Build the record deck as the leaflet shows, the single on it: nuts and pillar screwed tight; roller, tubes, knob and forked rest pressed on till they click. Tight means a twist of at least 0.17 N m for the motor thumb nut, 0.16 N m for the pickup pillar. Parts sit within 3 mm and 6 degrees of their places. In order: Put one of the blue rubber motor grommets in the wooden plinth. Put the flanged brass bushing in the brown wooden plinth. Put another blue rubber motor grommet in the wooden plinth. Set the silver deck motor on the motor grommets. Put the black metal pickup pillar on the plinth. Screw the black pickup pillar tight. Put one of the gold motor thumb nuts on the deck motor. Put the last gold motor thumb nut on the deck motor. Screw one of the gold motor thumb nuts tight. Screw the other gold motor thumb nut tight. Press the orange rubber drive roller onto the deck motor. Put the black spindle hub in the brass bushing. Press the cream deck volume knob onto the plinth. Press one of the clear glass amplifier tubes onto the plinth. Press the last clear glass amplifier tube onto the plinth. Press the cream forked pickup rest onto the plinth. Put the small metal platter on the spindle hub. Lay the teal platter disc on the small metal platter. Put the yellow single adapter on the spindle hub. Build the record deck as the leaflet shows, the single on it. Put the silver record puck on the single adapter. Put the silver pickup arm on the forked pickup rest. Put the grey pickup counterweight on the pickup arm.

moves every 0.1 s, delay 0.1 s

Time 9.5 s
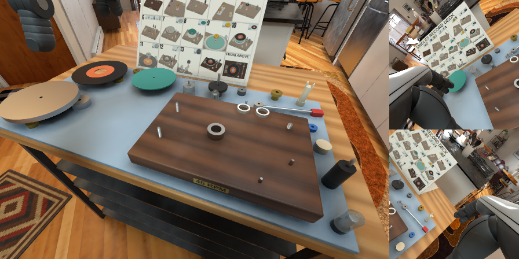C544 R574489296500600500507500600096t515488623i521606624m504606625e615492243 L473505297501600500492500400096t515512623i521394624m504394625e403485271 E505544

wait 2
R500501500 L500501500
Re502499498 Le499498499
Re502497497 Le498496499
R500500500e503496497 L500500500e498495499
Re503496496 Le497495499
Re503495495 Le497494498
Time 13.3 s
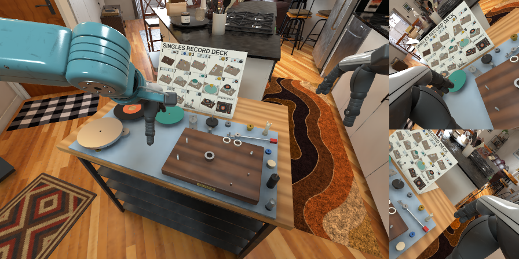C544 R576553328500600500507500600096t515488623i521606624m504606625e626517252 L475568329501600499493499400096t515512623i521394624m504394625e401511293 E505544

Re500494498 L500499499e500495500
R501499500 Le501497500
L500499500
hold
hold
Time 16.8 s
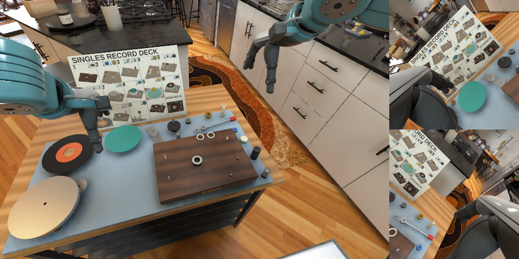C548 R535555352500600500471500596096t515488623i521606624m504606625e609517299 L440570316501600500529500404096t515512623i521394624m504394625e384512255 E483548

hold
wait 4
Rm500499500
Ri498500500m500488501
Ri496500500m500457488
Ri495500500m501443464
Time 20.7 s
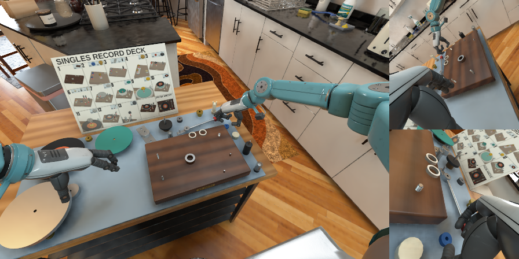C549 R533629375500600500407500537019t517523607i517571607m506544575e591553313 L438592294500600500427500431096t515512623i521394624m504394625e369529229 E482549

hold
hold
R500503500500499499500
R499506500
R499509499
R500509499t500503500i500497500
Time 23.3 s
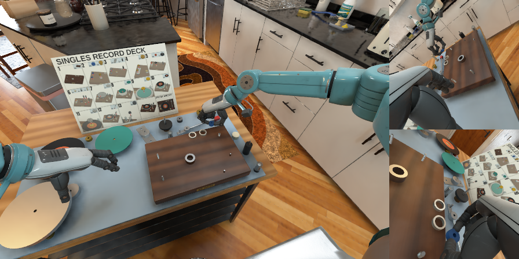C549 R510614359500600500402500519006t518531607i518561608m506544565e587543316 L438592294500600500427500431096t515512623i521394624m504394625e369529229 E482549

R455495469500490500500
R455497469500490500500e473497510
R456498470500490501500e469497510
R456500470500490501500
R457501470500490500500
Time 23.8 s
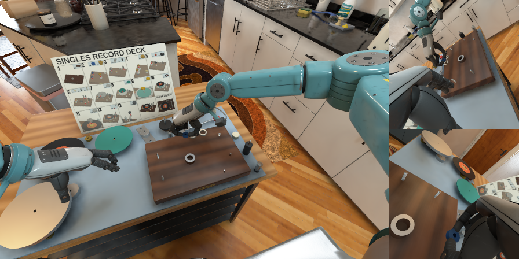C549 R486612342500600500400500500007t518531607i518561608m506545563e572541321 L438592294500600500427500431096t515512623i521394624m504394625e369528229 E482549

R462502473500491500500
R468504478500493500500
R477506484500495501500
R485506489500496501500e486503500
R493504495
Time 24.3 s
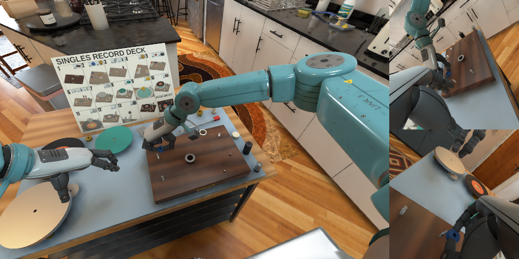C549 R469614330500600500401500487007t518531607i518561608m506545563e559544323 L438592294500600500427500431096t515512623i521394624m504394625e369528229 E482549

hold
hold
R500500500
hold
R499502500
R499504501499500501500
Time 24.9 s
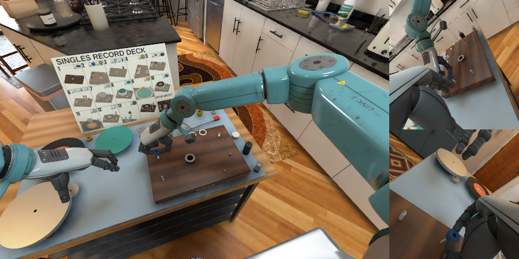C549 R468616329500600500401500486007t518531607i518561608m506545563e558544323 L438592294500600500427500431096t515512623i521394624m504394625e369529229 E482549

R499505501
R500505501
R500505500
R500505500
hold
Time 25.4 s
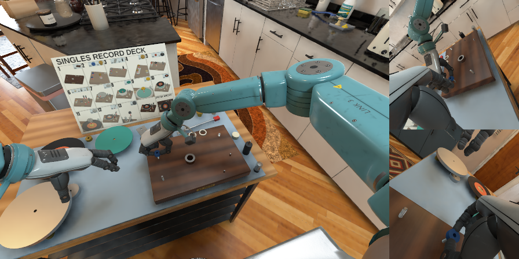C549 R467618330499600499401499486007t518531607i518561608m506545563e557547322 L438592294500600500427500431096t515512623i521394624m504394625e369529229 E482549

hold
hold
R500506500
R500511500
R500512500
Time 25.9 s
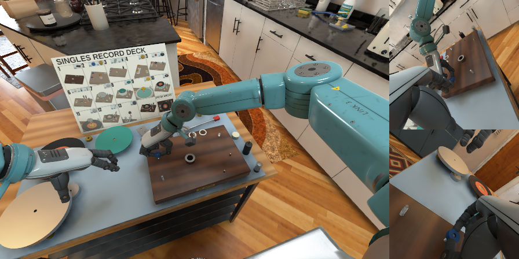C549 R467621330499600499401499486007t518531607i518561608m506545563e557548322 L438592294500600500427500431096t515512623i521394624m504394625e369529229 E482549

R500510500t500504498i501494497
Rt500501499i500498499
Rt500499500i500501500
Rt500498500i500501500
Rt500498500i500501500
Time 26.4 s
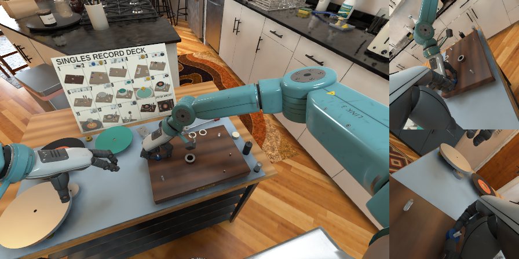C549 R467623329499600499401499486009t518530607i518563608m506545563e557550322 L438592294500600500427500431096t515512623i521394624m504394625e369529229 E482549

Rt500497500i500502499
Rt499495500i499504499
Rt499497500i499504500m500500501
R500499500m500499505
R500493500t500498500i500504500m500498507
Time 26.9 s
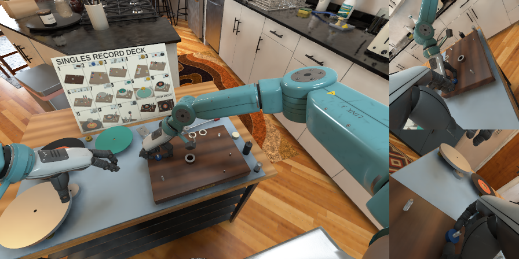C549 R467623330499600499401499486016t517525607i517567608m506544565e557550322 L438592294500600500427500431096t515512623i521394624m504394625e369529229 E482549

R500486500m500499507
R500483500m500500506
R500484500e502487502
R500490500
R500496500m500500501
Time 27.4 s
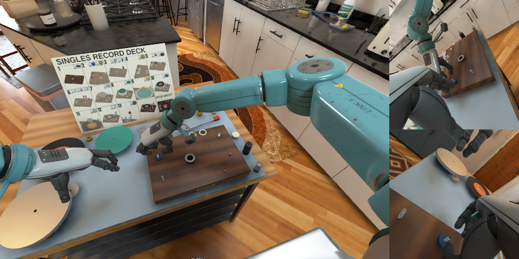C549 R467616330499600499401499486019t517523607i517571608m506543573e558546322 L438592294500600500427500431096t515512623i521394624m504394625e369529229 E482549

hold
R500500500
hold
Rt500498504i499504506m500500505
Rt500489513i500514515m499502521
Rt502476517i503526516m498523542
Rt498470511i506527509m500555543
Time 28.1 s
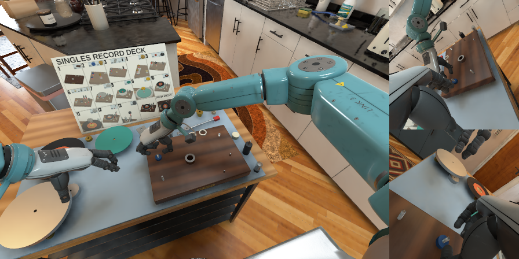C549 R467616330499600499401499486031t518516616i516582620m506543589e558545323 L438592294500600500427500431096t515512623i521394624m504394625e369529229 E482549

Rt498477503i506518501m501553527
Rt497488499i504508499m502538508
Rm501517500
hold
R500499501t500506501i501498501m500498499
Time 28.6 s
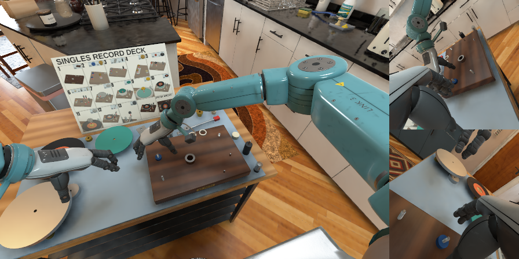C549 R467616330499600499401499486096t515488623i523605624m506604626e558545323 L438592294500600500427500431096t515512623i521394624m504394625e369529229 E482549

R503492506500503500500t500511501i500493501m500490500
R508486513500507500500t500513501i500488501m500488500
R513485522500512500500t500512500i500488500m500488500
R517488529500517500500t500512500i500490500m500488500
R520491533500519500500t500512500i500490500m500488500
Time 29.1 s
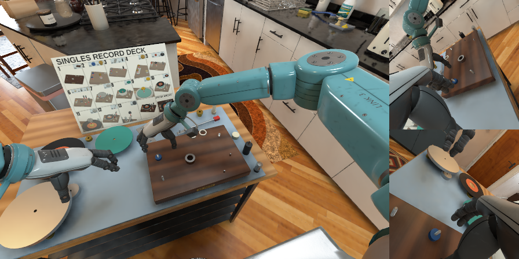C549 R471611337499600499400499499072t515504625i524591626m506591625e563540323 L438592294500600500427500431096t515512623i521394624m504394625e369529229 E482549

R521494534500519499500t500512500i500489500m500488500
R521496535500519499500t500504500i500490500m500495500e511489499
R520497535501519500500t500502500i500496500m500495500
R520499535501520500500t500502500i500496500
R520501534500520500500i500498500
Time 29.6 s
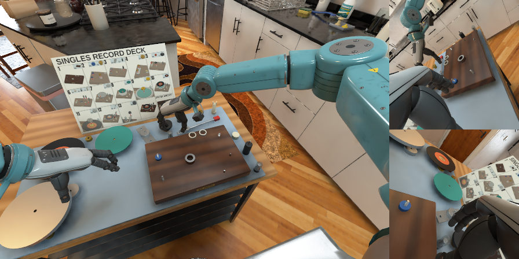C549 R483608355499600500406499534048t515515625i523578626m506577625e569536322 L438592294500600500427500431096t515512623i521394624m504394625e369529229 E482549

R520502534500519499500t500501500i500498500
R521503535500519499500t500502500i500498500m500498500
R521504535501519500500t500501500i500499500m501500500
R520506534501519500500e496500501
R520508534500519500500m500501500
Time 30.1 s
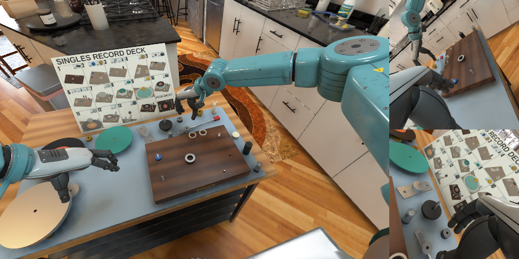C549 R494609374499600500424500565043t515518625i523575626m507575625e569537322 L438592294500600500427500431096t515512623i521394624m504394625e369529229 E482549

R520511534500519499500
R519516532500518499500
R517518529501516500500
R511520520501511500500
R506519511501507500500
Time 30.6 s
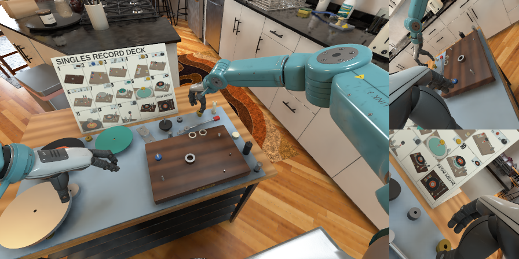C549 R504617390500600500449500586043t515518625i523575626m506576625e564543322 L438592294500600500427500431096t515512623i521394624m504394625e369528229 E482549

R502511505
R501504501
R500500500
hold
hold
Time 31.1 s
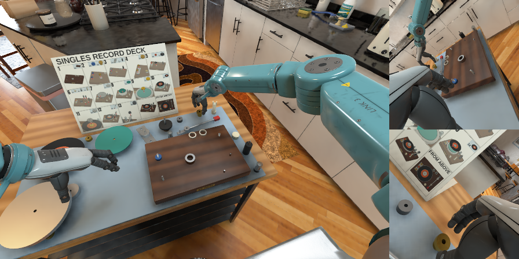C549 R505621392500600500453500588043t515518625i523575626m506576625e562545322 L438592294500600500427500431096t515512623i521394624m504394625e369528229 E482549

R499503500500500499500
R499506500
R499509500
R499510500t500503500i500496500m500497500
R500509500t500509500i500491500m500491500
R500506500t500506500i500494500m500494500
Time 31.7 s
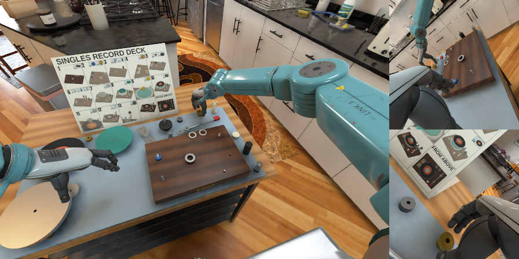C549 R504625392500600500453500588040t515519625i523573626m506574625e560548322 L438592294500600500427500431096t515512623i521394624m504394625e369528229 E482549

Rt500506499i500496499m500497499
Rt500501500i500497500m500498500
Rt500504500i500496500m500495500
hold
Rt500502499m500499499
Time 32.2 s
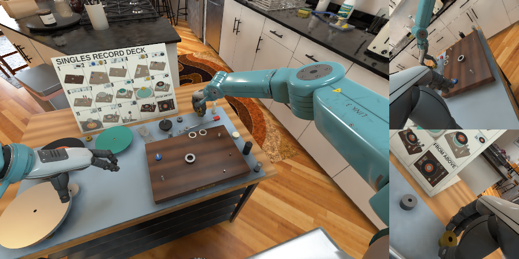C549 R504626392500600500453500588025t515526625i524566626m506567625e560548322 L438592294500600500427500431096t515512623i521394624m504394625e369528229 E482549

Rt500508498i500496499m500498499
R500499500t501515496i499493498m500494498
R500492499t501516495i499492497m500493497
R500482497t501516495i499491497m500491496e507484502
R498474487m499491497 L500500499
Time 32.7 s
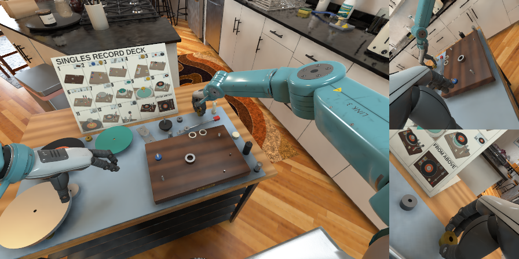C549 R504624392500600500453500588021t516529624i524564625m507566625e561545322 L438592294500600500427500431096t515512623i521394624m504394625e369528229 E482549

R497471476t501517495i499491498m499491497
R495473463
R494477453m500490497
R492483447t501518495
R492487445i498492497e517488496
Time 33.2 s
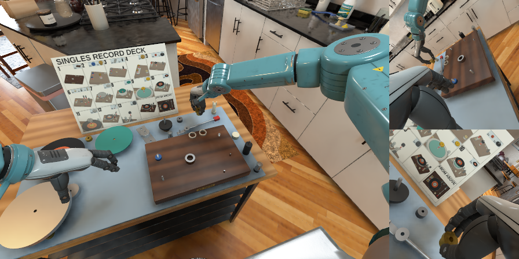C549 R502611374500600501453500588020t516529624i524563625m506566625e574534321 L438592294500600500427500431096t515512623i521394624m504394625e369529229 E482549

R492491444e512491497
R492495444e507496498
R492497444e503500499
R492499445e497502501
R492502450e494506502
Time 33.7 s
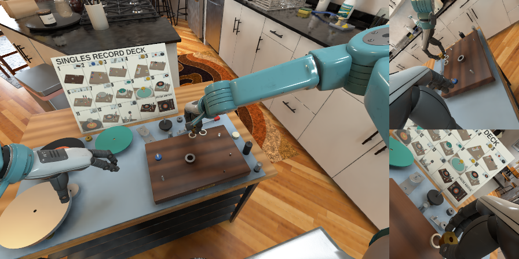C549 R498607344500600501453500588020t516529624i524563625m506566625e578532320 L438592294500600500427500431096t515512623i521394624m504394625e369529229 E482549

R494504458e491507502
R496506470e490507502
R497507480e492507502
R498505490e495505501
Re499499501
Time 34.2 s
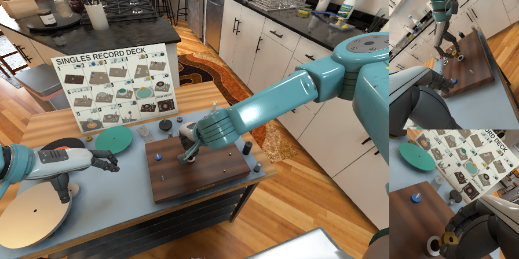C549 R495609327500600500453500588020t516529624i524563625m506566625e574535321 L438592294500600500427500431096t515512623i521394624m504394625e369529229 E482549

hold
hold
R499502499501500500500
R499504498501500499500
R498504499498500496500
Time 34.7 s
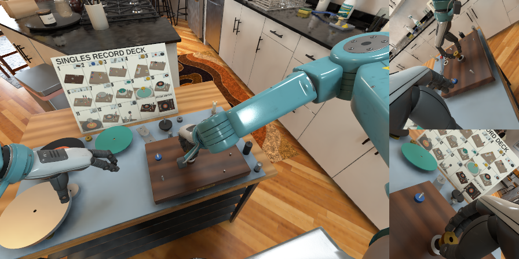C549 R495610326501600501453500588020t516529624i524563625m506566625e573536322 L438592294500600500427500431096t515512623i521394624m504394625e369528229 E482549

R498503501494500494500
R498502502492500495500
R499503502493500497500
R499503501
R499502501
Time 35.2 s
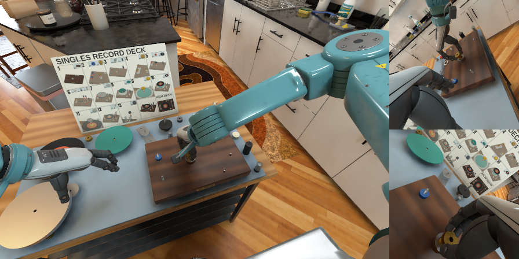C549 R494612327508599491453512587020t516529624i524563625m506566625e570534322 L438592294500600500427500431096t515512623i521394624m504394625e369528229 E482549

R499501501
R499501502
R500501501503500501500
R501500498507500503500
R502500497509500505500
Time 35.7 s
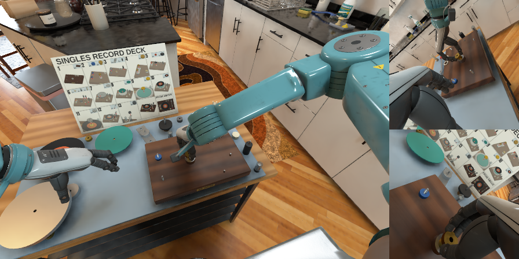C549 R494612327507600494453509588020t515529624i524562625m506565625e570536322 L438592294500600500427500431096t515512623i521394624m504394625e369528229 E482549

R501501497508500505500
R501502498e502501500
R501502499
R500501500501500500500
hold
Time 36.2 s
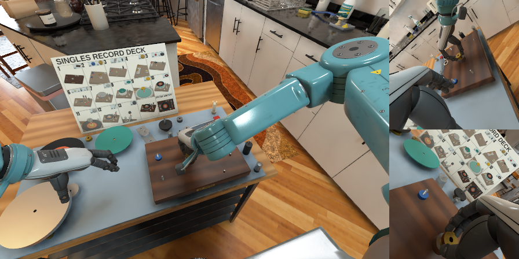C549 R495613326502600503453499588020t515529624i524563625m506565625e571537322 L438592294500600500427500431096t515512623i521394624m504394625e369529229 E482549

hold
hold
R500503500
R500506500
R500506500
R500504500t501514496i499494498m500492497
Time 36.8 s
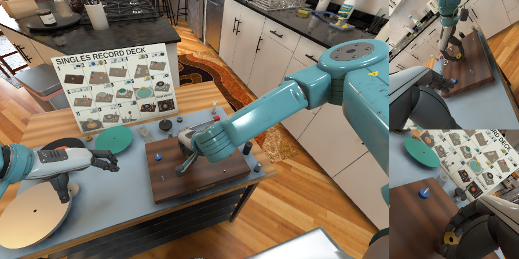C549 R495615326502600503453498588020t515529624i524563625m506565625e571539322 L438592294500600500427500431096t515512623i521394624m504394625e369528229 E482549

Rt500505499i500498499m500498499
Rt500499500i500501500m500501500
Ri500502500m500502501
Rt500499500i500502500m500503501
Rt500499500i500503500m500504501
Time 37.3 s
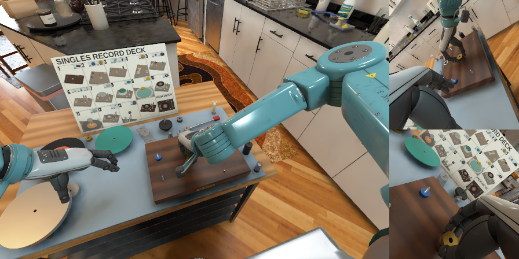C549 R494615326502600503453498588024t516526624i524564625m506565624e571539322 L438592294500600500427500431096t515512623i521394624m504394625e369529229 E482549

Rt500496499i500505500m500507501
Ri500505500m500508501
R500500500t500499500i500502501m500503501
R500493500t500495501i500506501m500504500
R500484500i500506501
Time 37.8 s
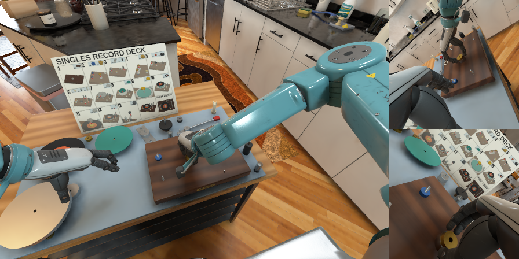C549 R495615326502600503453498588034t515523624i524570625m506572626e571539322 L438592294500600500427500431096t515512623i521394624m504394625e369529229 E482549

R500475500i500505500
R500467500e504477499
R500467500
R500471500
R500481500
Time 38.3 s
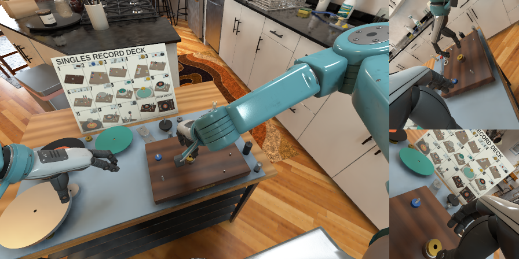C549 R495601326502600503453498588042t515518625i524575626m506575625e573529321 L438592294500600500427500431096t515512623i521394624m504394625e369529229 E482549

hold
hold
hold
B500504500
B500516501
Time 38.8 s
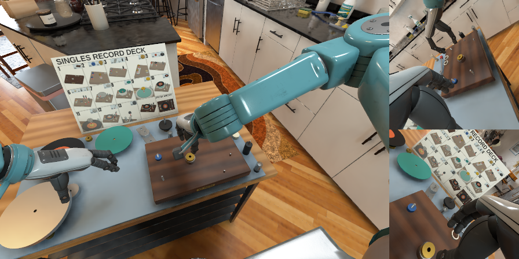C549 R495597326502600503453498588042t515518625i524576626m506575625e573528321 L438592294500600500427500431096t515512623i521394624m504394625e368529229 E482549

B499530501
B499543501
B499552501
B500557502
B500559502
